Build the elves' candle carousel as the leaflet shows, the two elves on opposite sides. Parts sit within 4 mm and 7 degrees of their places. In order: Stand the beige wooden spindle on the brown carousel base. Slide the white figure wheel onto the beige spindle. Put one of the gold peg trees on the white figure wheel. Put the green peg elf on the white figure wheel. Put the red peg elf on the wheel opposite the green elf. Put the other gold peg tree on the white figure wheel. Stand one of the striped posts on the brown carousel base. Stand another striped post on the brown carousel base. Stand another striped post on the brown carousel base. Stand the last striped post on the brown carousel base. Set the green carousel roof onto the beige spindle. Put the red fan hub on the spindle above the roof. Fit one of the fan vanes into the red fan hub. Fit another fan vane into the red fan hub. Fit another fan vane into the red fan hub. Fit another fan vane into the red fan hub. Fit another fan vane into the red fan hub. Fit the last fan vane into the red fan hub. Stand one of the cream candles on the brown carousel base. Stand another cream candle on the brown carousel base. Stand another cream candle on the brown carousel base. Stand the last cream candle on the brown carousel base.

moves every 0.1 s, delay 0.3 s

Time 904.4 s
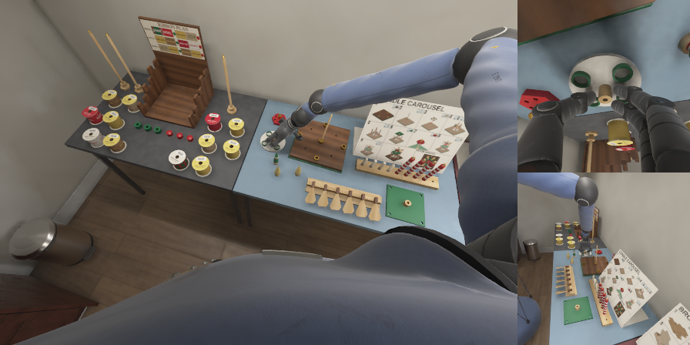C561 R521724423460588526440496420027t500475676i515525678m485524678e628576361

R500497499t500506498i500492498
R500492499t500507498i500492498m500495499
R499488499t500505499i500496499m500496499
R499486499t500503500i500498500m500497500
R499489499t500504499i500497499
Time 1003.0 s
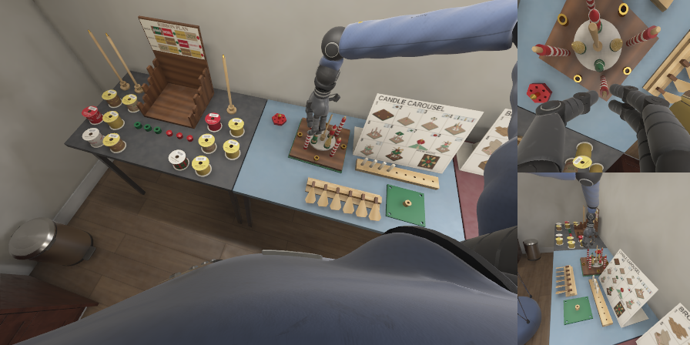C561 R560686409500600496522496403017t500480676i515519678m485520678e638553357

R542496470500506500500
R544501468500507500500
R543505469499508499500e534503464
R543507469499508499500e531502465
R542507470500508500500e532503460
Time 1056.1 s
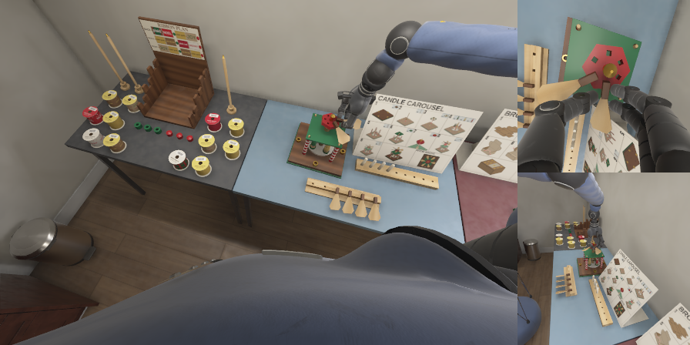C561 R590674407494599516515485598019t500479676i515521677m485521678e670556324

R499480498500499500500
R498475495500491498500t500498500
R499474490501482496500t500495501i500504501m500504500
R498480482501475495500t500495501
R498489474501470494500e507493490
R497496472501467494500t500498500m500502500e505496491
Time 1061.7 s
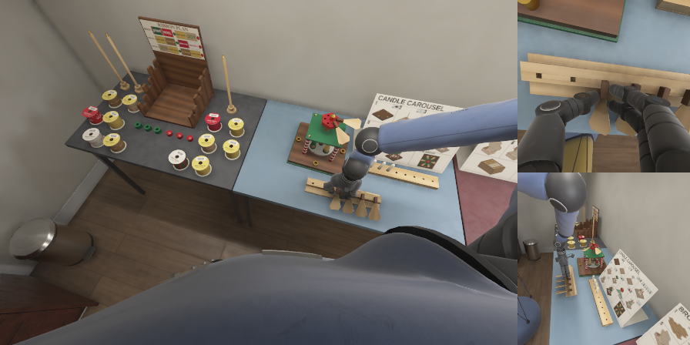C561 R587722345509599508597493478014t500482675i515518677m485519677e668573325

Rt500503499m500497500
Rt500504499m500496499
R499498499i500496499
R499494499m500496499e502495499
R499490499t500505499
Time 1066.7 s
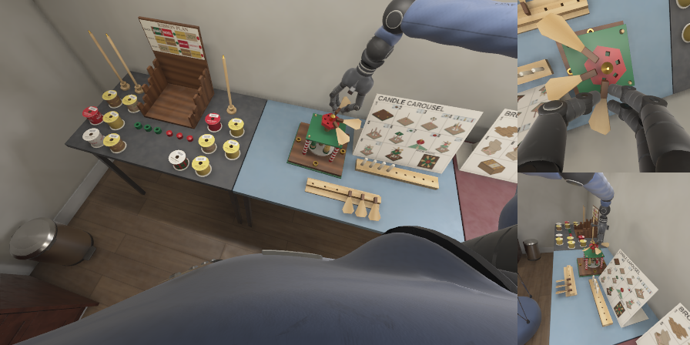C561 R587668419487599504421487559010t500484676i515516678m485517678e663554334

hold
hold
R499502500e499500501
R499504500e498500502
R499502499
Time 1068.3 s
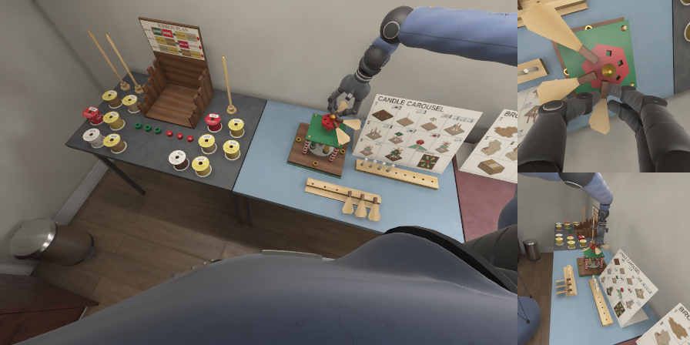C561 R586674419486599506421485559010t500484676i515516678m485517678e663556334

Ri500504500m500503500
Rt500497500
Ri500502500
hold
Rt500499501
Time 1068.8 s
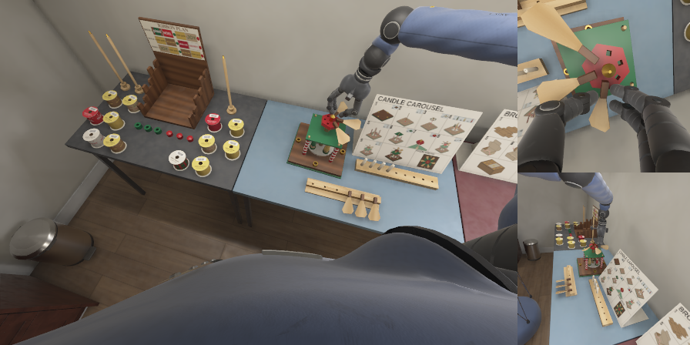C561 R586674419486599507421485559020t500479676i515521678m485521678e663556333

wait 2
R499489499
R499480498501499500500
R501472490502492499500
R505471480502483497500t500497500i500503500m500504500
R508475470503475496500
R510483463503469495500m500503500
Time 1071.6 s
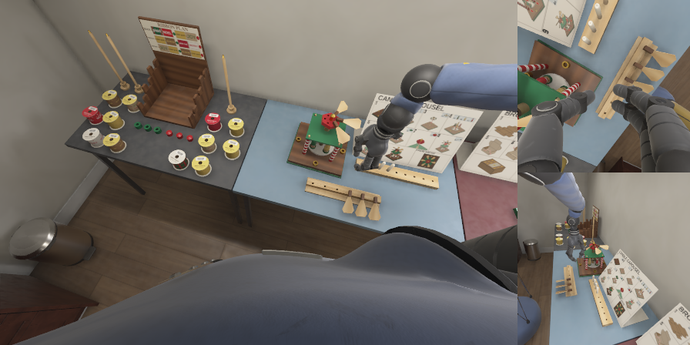C561 R599682364501600508513507401029t500474677i515525678m485525678e682554305

R500527478498467496500
R500529478498467495500
R499533478499467495500e496512505
R499536479499470496500e495512506
R499531483499476497500
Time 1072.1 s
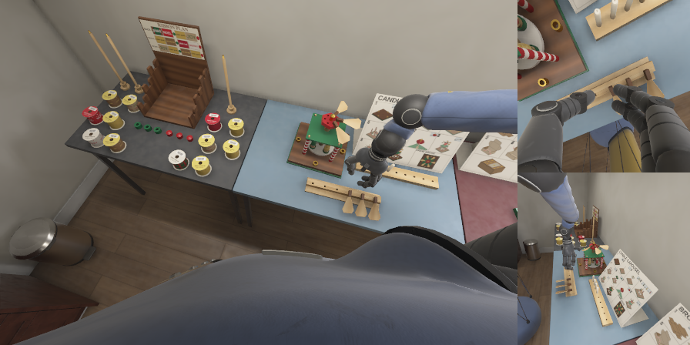C561 R600697351505600508574502432029t500474677i515525678m485525678e681558305

R498523489499484498500
R499512493500492499500
hold
R499498499500500500500
hold
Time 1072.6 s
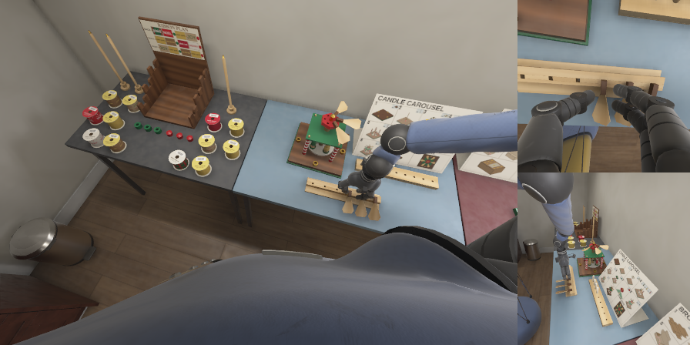C561 R600715342508599508597494476029t500474677i515525678m485525678e678565310

hold
hold
hold
R499504499500500499500
R499510499t500504500i500496500m500496500
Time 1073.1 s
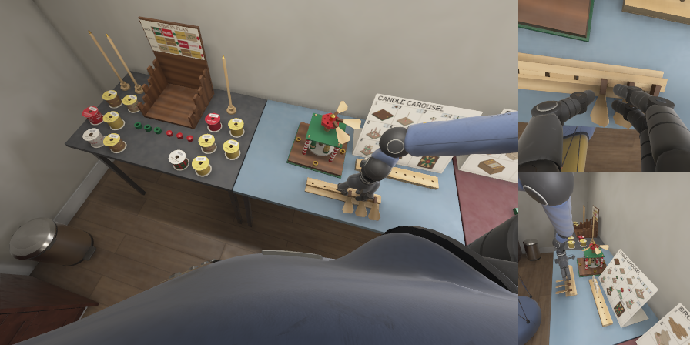C561 R600716342508599508597494478029t500474677i515525678m485525678e678566310

R498513499500500499500t500504499i500498500m500498500
R499512499t500504500i500497500m500497500
R500507499t500503499
Rt500505499i500496499m500496499
Rt500501500i500499500m500499500
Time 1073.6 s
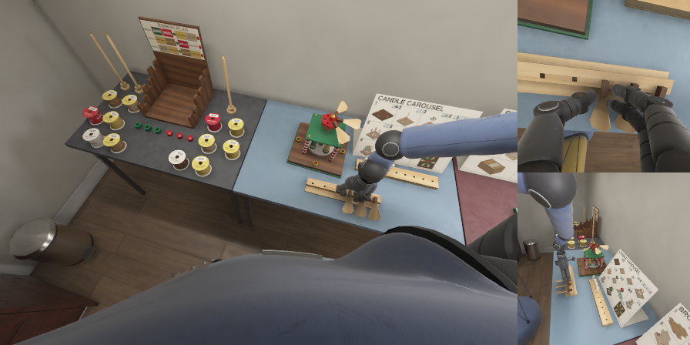C561 R600721342509599508597492478023t500477677i515523678m485523678e676568313

Rt500503500i500497500m500496500
Rt500503501i500496501m500496501
Rt500504500
Rt500504500i500496500m500495500
Rt500499500i500494500m500494500
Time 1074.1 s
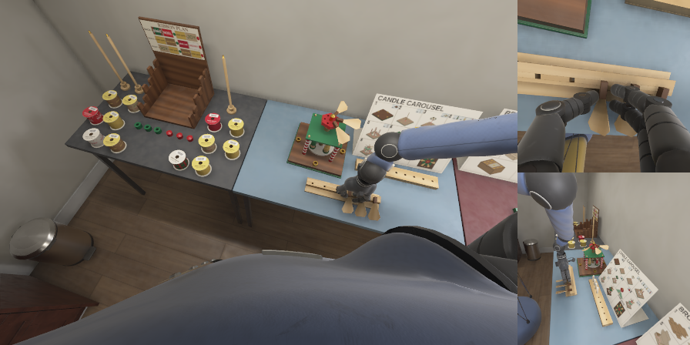C561 R600722342510599508597492478018t500480676i515521677m485521678e676569313

Rm500499499
hold
Ri500494500
Ri500494500
Ri500493500
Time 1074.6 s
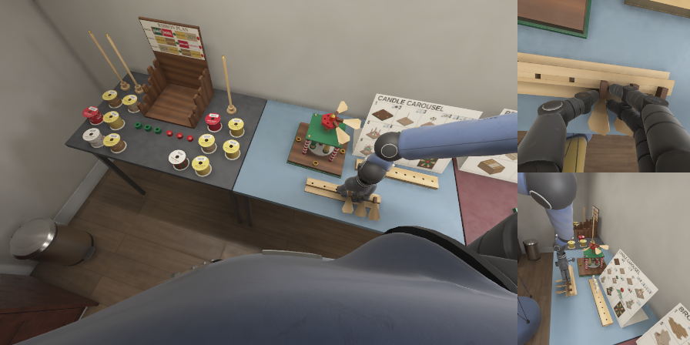C561 R600722342510599508597492478014t500481677i515518679m485516679e676569314

Ri500493499
Ri500492499
Ri500493499
Rt500502499i500498499
Rt500505498i500496498m500498499
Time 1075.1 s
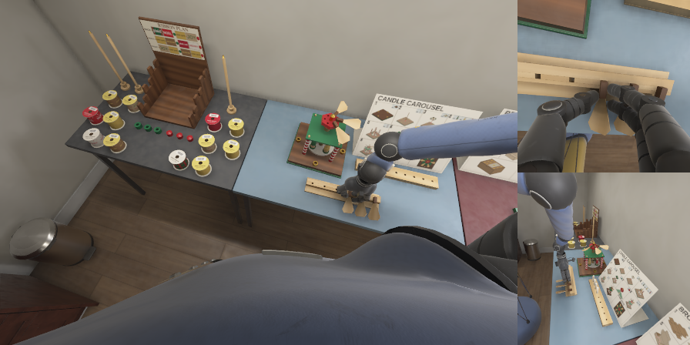C561 R600722342510599508597492478013t500481677i515515679m485517678e676569314

Rt500508497i500494497m500495498
Rt500508497i500492497m500494498
R498500499
Ri500493498
hold
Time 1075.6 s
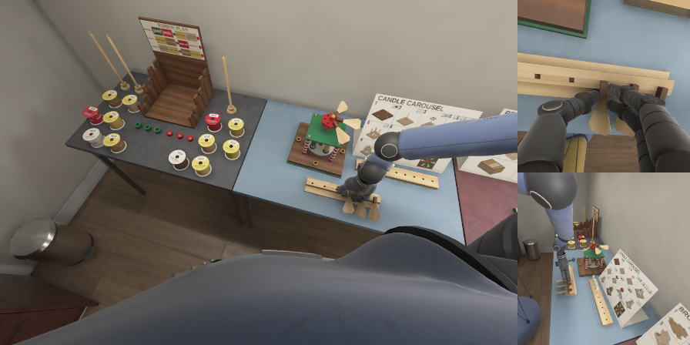C561 R600722342510599508597492478010t500482676i515514678m485516677e676569314

R498499499
R498495499
R499490499
R499487499
R499487498
R499492498
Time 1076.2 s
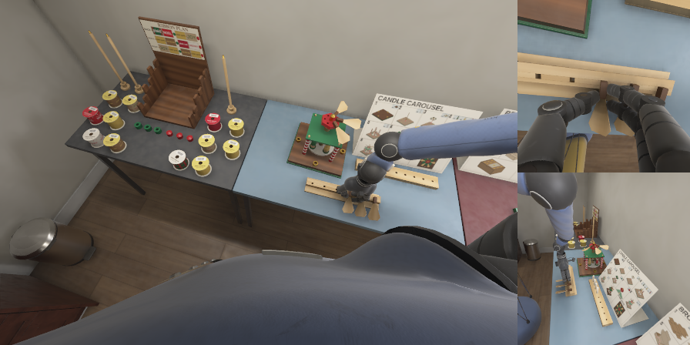C561 R600722342510599508597492478009t500482676i515513678m485516677e676569313

R499497499
hold
hold
R496490504500504500500
R492480510500509501500e500491504
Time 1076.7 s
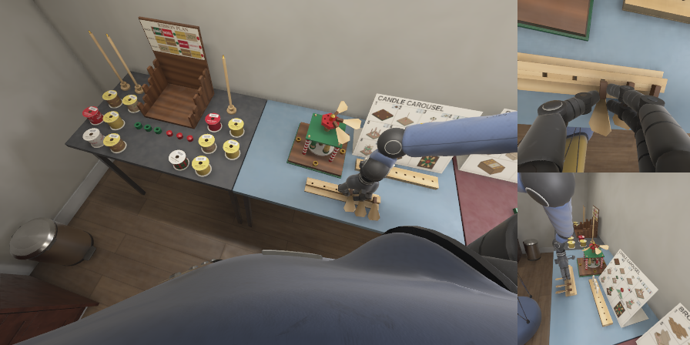C561 R600717342509599508597493478009t500482676i515513678m485516677e677567311

R484471518501516503500e495487510
R477466525501522503500e492489516
R473465528500527504500e488490520
R471466529499531504500e488490522
R472467528499533504500
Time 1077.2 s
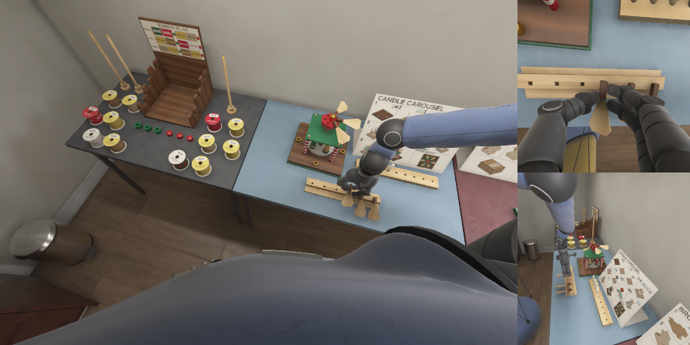C561 R596710346508599508593495464009t500482676i515513678m485516677e676563314

R473470525499533503500
R474471526499534503500
R475472526499534503500e488491518
R477474526499533503500e489490516
R478474526498533503500e489490515
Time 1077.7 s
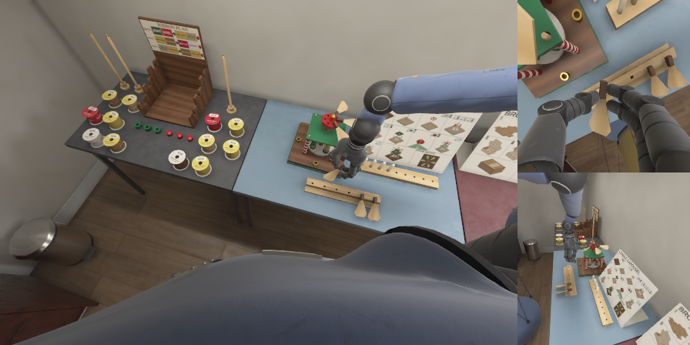C561 R583692361504600503559500419009t500482676i515513678m485516677e669558326

R479474528498534503500
R481475528498533502500
R483476530497533502500
R485477533497533502500
R488478537497533501500
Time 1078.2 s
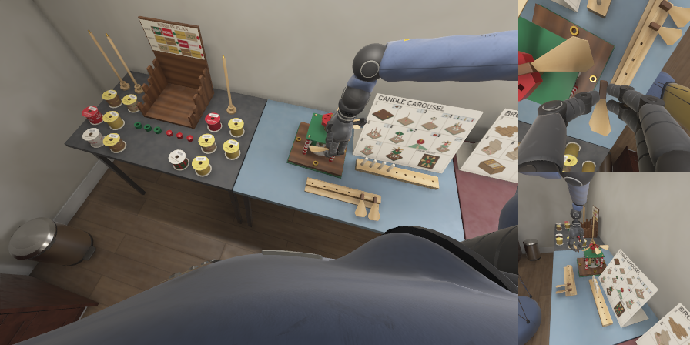C561 R571678377499600499499499400009t500482676i515513678m485516677e662553336

R492480540496533501500
R499483544496533501500
R507488546497531501500
R515494546497529500500e487482512
R521502542497525500500e487478512
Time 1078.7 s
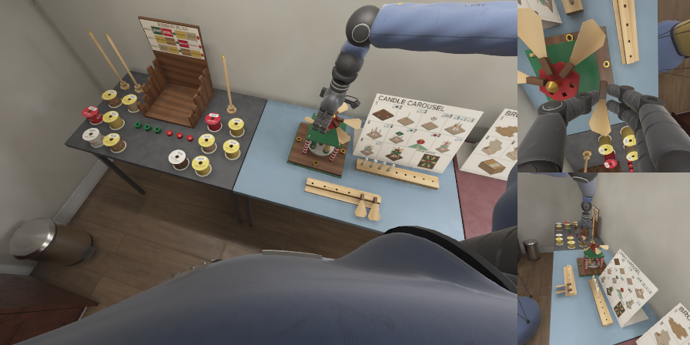C561 R564667396494600495440492420009t500482676i515513678m485516677e654551344

R520506531498518500500e491486508
R515509517499512500500e495498504
R508505507
R503501500501501499500
hold
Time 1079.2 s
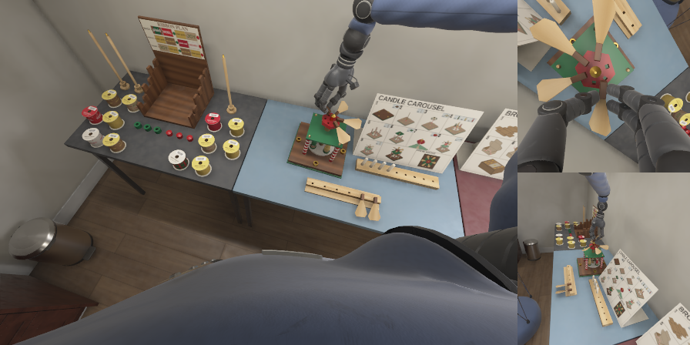C561 R571665418490599491411488457009t500482676i515513678m485516677e648544349

hold
R498501499
R498503500
R499504499
R499504499
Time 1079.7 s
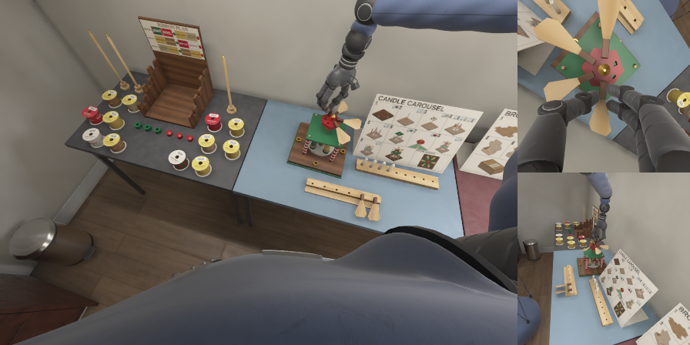C561 R574668421490599492408488464009t500482676i515513678m485516677e648545350

hold
hold
hold
R499501498
R499504499
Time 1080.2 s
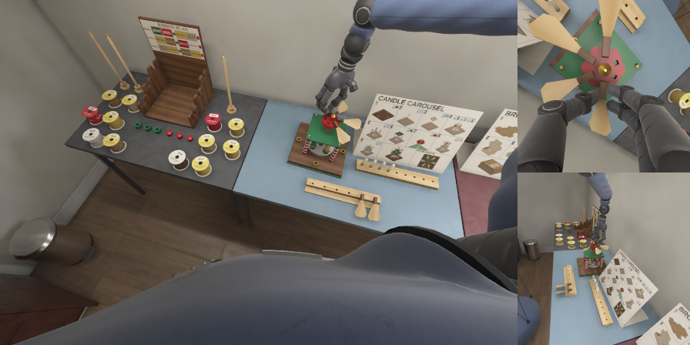C561 R574670421490599492408488464009t500482676i515513678m485516677e647546350

R498505499
R498504499t500505499i500496499m500496499
R499502499t500502500i500499500m500499500
Rt500499500i500501500m500501500
Rt500498500i500502500m500502500
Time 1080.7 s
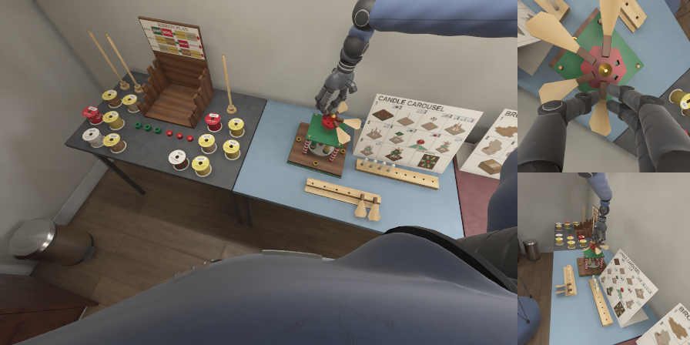C561 R574672421490599492408488464009t500482676i515513678m485516677e647547350

Rt500497500i500503500m500503500
Rt500496500i500505500m500505500
Ri500508500m500504500
Rm500503500
Ri500504500
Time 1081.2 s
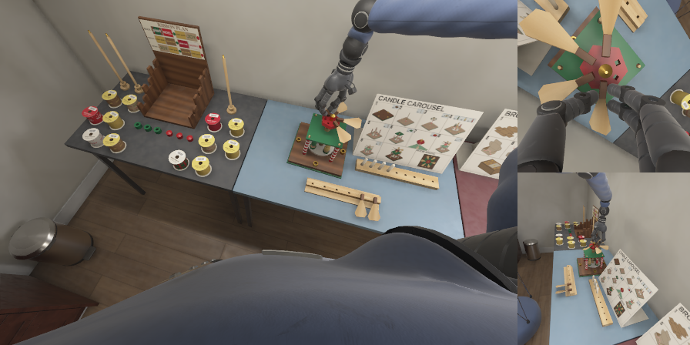C561 R574673421490599492408488464013t500480677i515514678m485517678e647547350

Rm500501500
hold
hold
R499490498
R500480497500499500500
R505473490501494500500
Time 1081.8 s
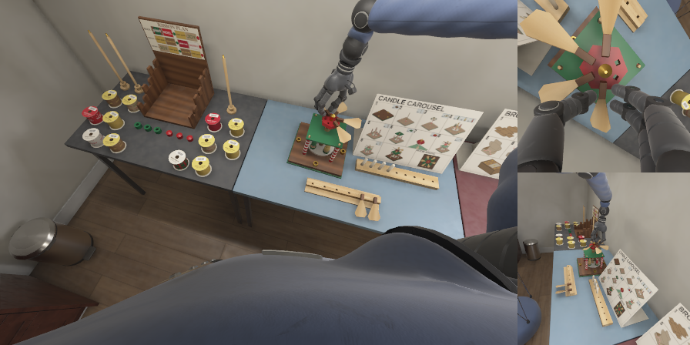C561 R574673421490599492408488464023t500477677i515522678m485522678e647547350

R511471480502488500500t500497500i500503500m500503500
R519476468503482500500e526486475
R525483460503477500500t500497500m500503500e532489468
R527492455503472500500e531494466
R527499455503469499500
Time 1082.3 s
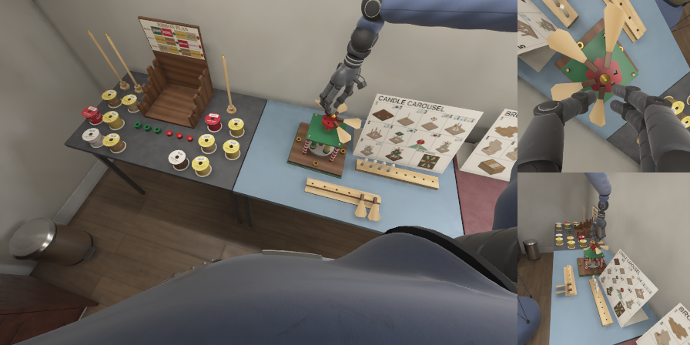C561 R578662415491599493413489452025t500475677i515523678m485523678e652543345

R524505456503468499500
R522509457504468499500
R520513458503467498500
R518516459503466498500e519507471
R516517463503467498500e516508473
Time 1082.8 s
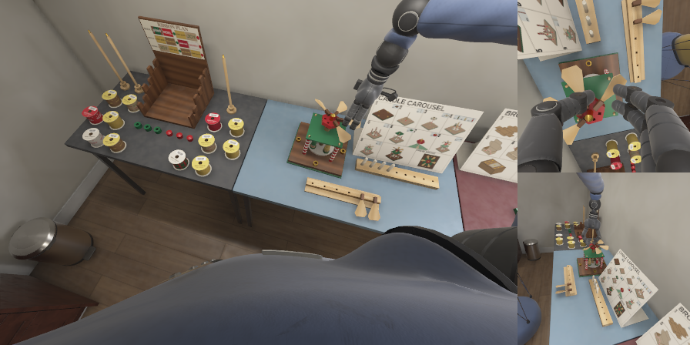C561 R592661392495600497452495413029t500473677i515525678m485525678e668539327

R516520463502467497500e516508474
R514522463502467497500
R513523464502467497500
R512527463502466497500
R511528465502467497500
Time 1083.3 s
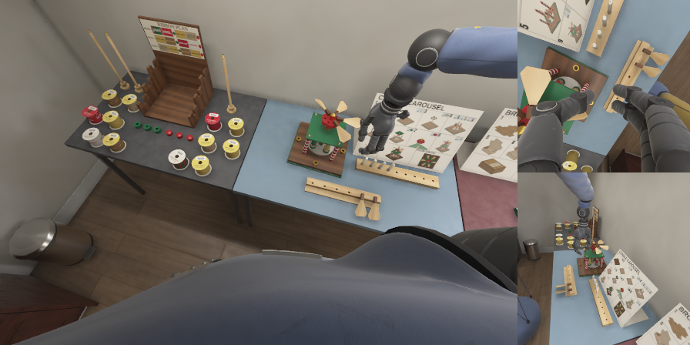C561 R602671372500600500513501401029t500473677i515525678m485525678e679544311

R511532465501467496500
R509534465501467496500e507509484
R508538466501468496500
R507539469500470496500
R506543471500472496500
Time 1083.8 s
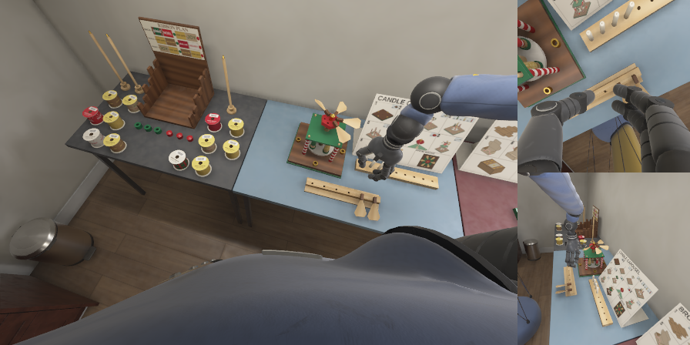C561 R608688353504600504570500428029t500473677i515525678m485525678e684550299

R505543477500476497500
R503535485500484498500
R501525492501490499500e499513499
R499513496501495500500e501508496
Re502504494
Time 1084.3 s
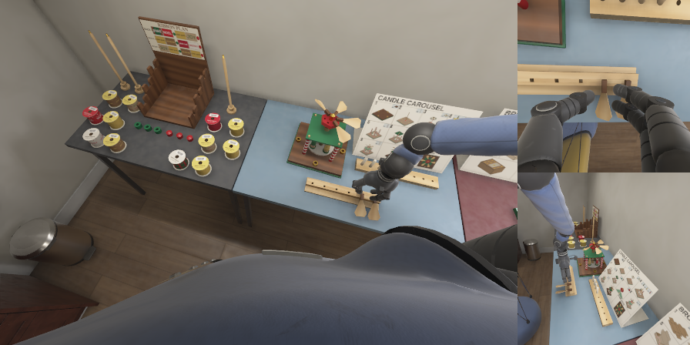C561 R612711339508599507596494471029t500473677i515525678m485525678e685557298

R499498499500500500500
hold
hold
hold
hold
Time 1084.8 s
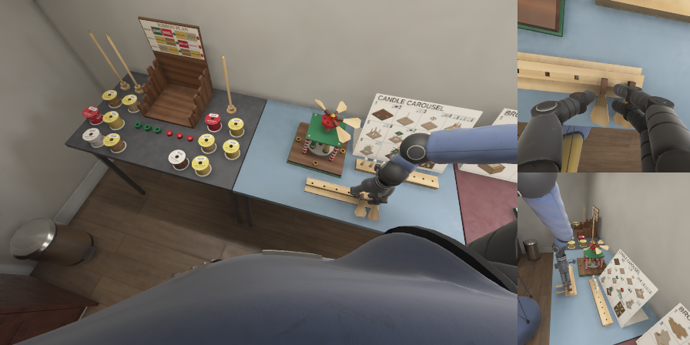C561 R612716337508599508597494478029t500473677i515525678m485525678e684561299

R500504499
R500510499500499499500t500504500i500496500m500496500
R499512499t500503499i500498499m500499500e498510502
R498511499t500506498i500495499m500496499e499511499
R500506498t500501500i500499500m500499500
Rt500503499i500497499m500498499
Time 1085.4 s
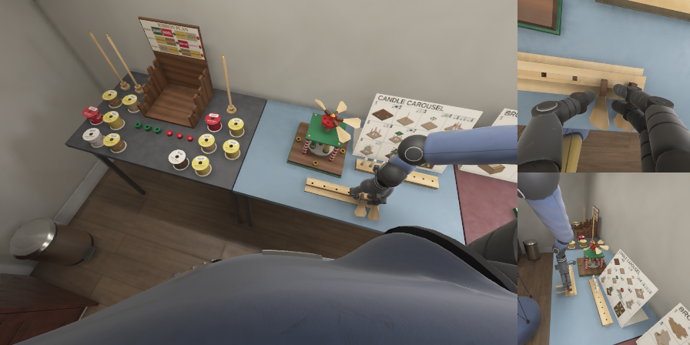C561 R612719338509599508597493478026t500475677i515524678m485524678e684562300

R499499499t500505499i500496499m500496499
Rt500504499i500497499m500497499
Rt500505498i500496499m500496499
Rt500504499i500496500m500496500
Ri500497500m500497500
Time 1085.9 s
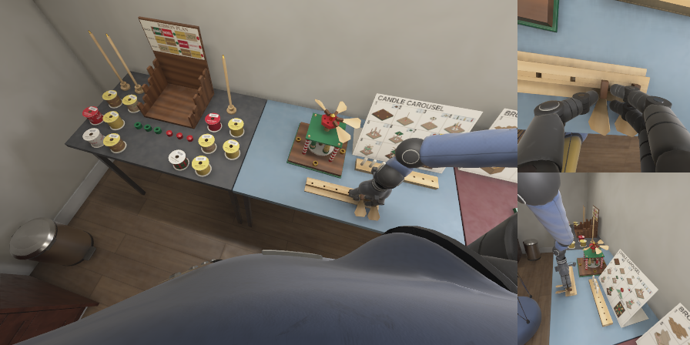C561 R612722338509599508597493478017t500480675i515519677m485521677e683565300

Rt500503500i500497500m500497500
Rt500504499i500497499m500497499
hold
Rt500504499i500496499m500496499
R499498499
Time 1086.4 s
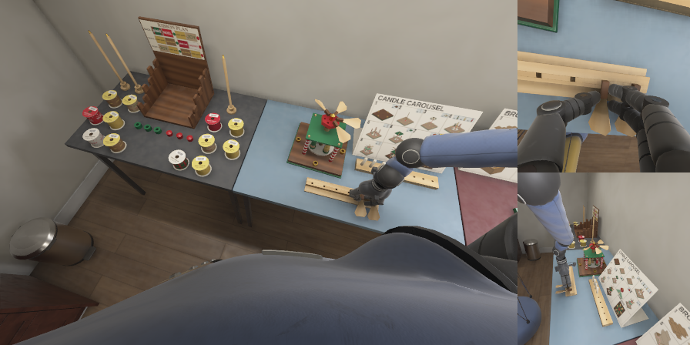C561 R612722338509599508597493478011t500483675i515516677m485518677e683565300

R499494499
R499490499e504499491
R499487499t500505498e505500488
R499488499e505500489
R499492499
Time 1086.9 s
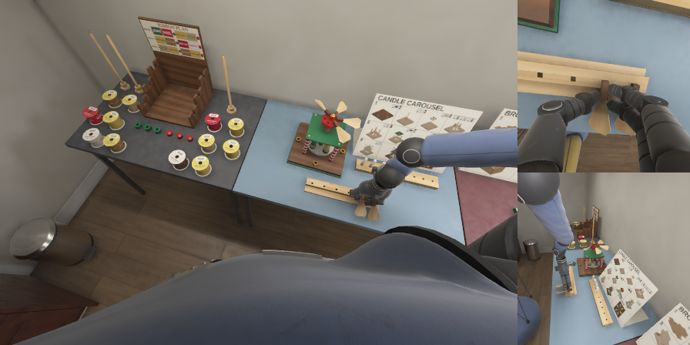C561 R612721337509599508597493478010t500483675i515516677m485517677e683564300

hold
hold
hold
R495488499500503500500
R489476500500506501500
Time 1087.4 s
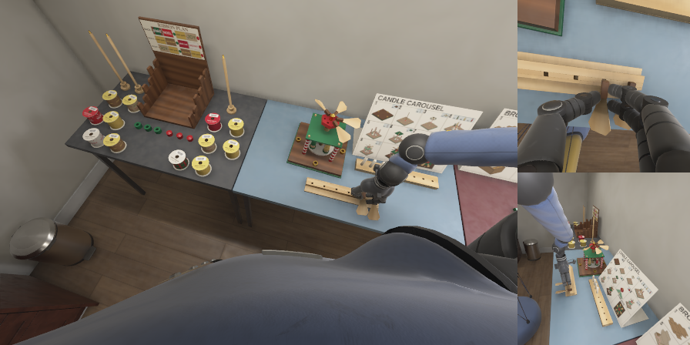C561 R612717338509599508597493478010t500484675i515516677m485517677e685564296

R477467505500509501500
R467464511499513501500
R463464518498516502500
R463466522498518502500e483493536
R465469524498519502500
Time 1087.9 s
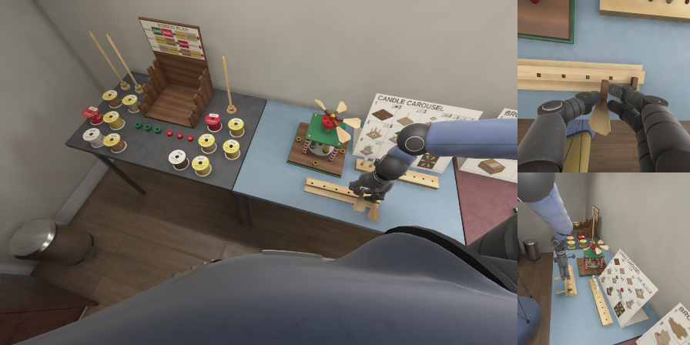C561 R605706340508599507595495468010t500484675i515516677m485517677e684563297

R468471525497519501500
R472473526497519501500
R473474528498519501500
R475475528498519501500
R476476529498519501500e484490524
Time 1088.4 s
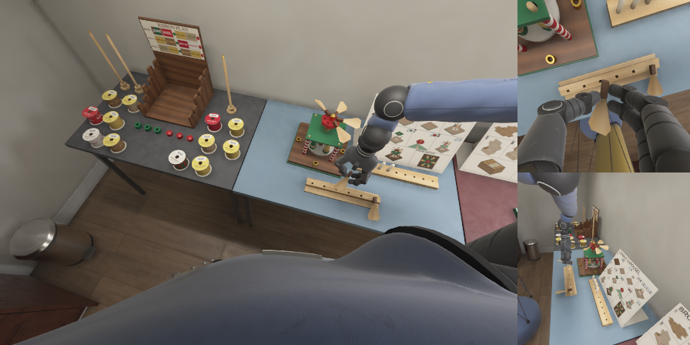C561 R589691350506600502580496441010t500484675i515516677m485517677e676560316

R478477531498519501500e482489524
R479478532498519501500
R480478533498519500500
R481478535498519500500
R483479538498519500500
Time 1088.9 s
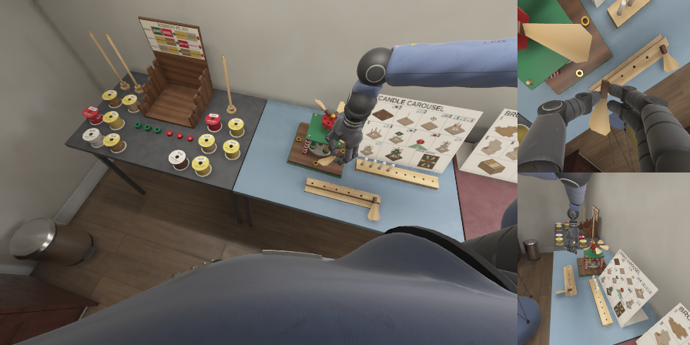C561 R577678367504600496554495416010t500484675i515516677m485517677e665555331

R484479541498519500500
R487480545498518499500
R490483548498518499500
R495490548498516499500
R501498545498513499500
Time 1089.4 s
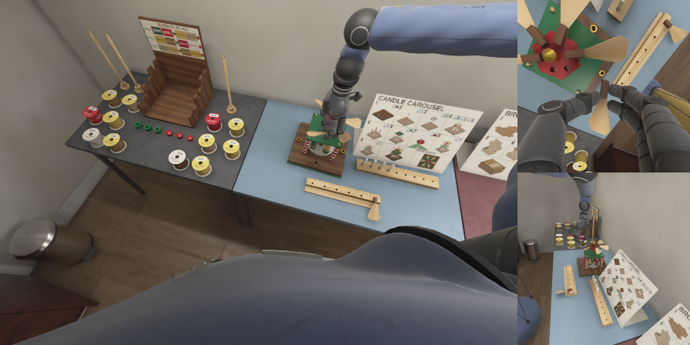C561 R567666390501600490517490402010t500484675i515516677m485517677e655551343

R503507531499509499500e475459519
R504513517500506499500e480455515
R504508508
R502502501501501500500
hold
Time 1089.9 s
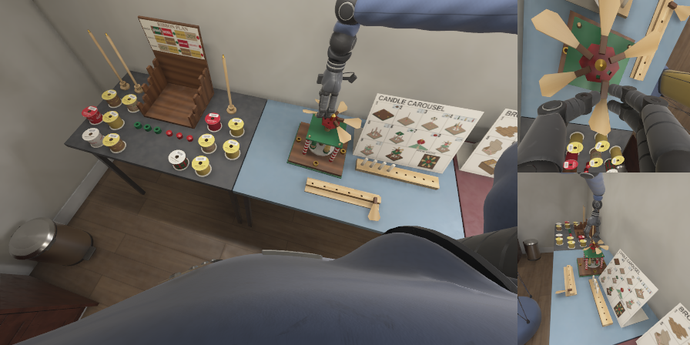C561 R566666411499599486493486401010t500484675i515516677m485517677e642547353

hold
R499501499
R498503499
R497504499
R498504499
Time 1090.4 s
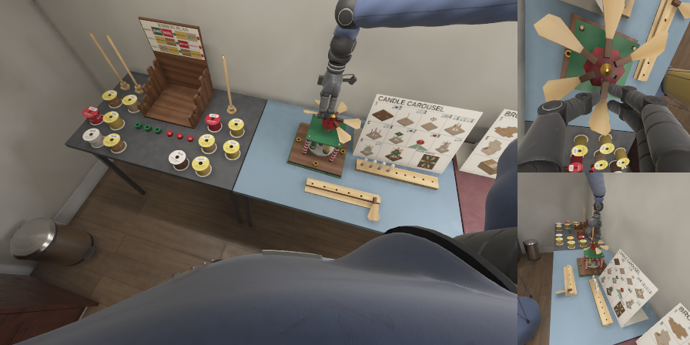C561 R567668413499599486491486401010t500484675i515516677m485517677e640540356

hold
hold
hold
hold
R498504498
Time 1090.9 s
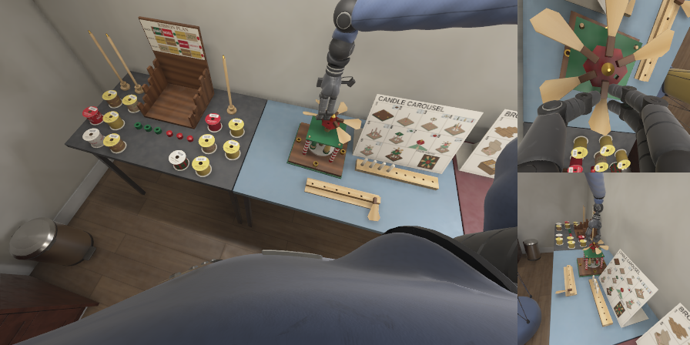C561 R567671413499599486491486401010t500484675i515516677m485517677e639541356

R498508498t500504499i500498499m500497499
R499506498t500501500i500499500m500499500
Rt500499500i500501500m500501500
Rt500498500i500502500m500502500
R499498499t500497500i500503500m500503500
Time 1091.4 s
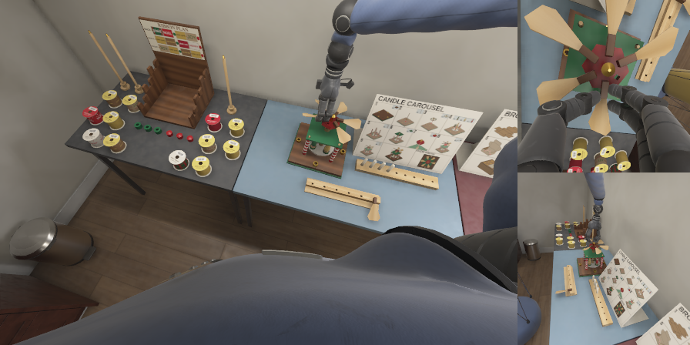C561 R567673413499599486491486401010t500484675i515516677m485517677e639542357

hold
Rm500501500
Rt500499500i500502500m500501500
Rt500499500
hold
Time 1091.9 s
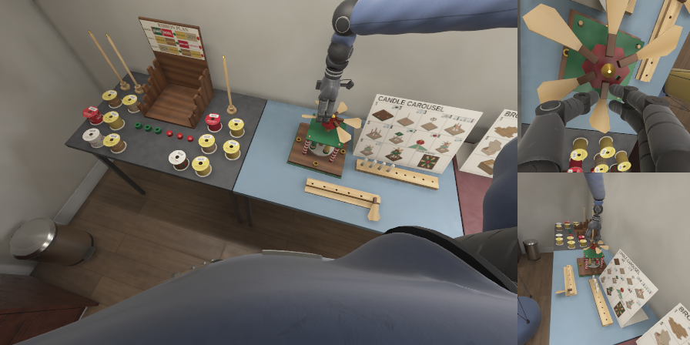C561 R567673413499599486491486401017t500480675i515519677m485520677e639543356

hold
R499489498
R499479497
R497475490501497500500t500499500
R497478480501494500500t500495501i500504501m500504501
R500486465501491500500t500495501i500505501e517492486
R504497453501488501500t500495501e523497481
